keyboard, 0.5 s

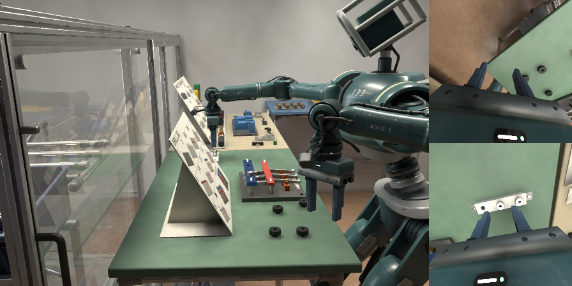R -18 415 1697, 0 100 0, 2 0 100, 46. L 224 359 818, 0 100 0, -60 0 80, 56. Base. Camera 493, -1 24 97, 100 4 0

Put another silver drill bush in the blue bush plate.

R> f2 w1
